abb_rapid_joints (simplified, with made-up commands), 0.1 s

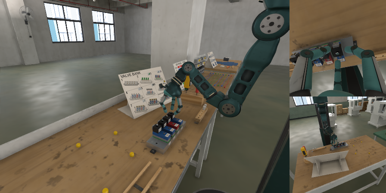R joints -6 4 126 29 -99 147, 404 92 110, 0 2 -100, -60 -80 -1, 45, tips 0 -31 153, 26 15 152, -27 16 153. Torso joints 750. Base. Camera 12 731 493, 63 -68 -38, -73 -68 1
MoveAbsJ [-6.4,4.4,126.2,28.9,-98.9,146.7], v10, fine, tool0;
g_MoveTo 45.4;
Set_thumb [0.0,-31.0,152.6];
Set_index [26.4,15.2,152.2];
Set_middle [-27.3,15.8,152.9];
Set_torso [749.7];
Set_base [0.0,0.0,0.0];

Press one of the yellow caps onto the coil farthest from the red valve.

MoveAbsJ [-6.6,4.5,126.4,28.9,-99.1,146.9], v10, fine, tool0;
g_MoveTo 45.5;
Set_index [26.0,15.1,152.1];
Set_middle [-26.9,16.0,152.9];
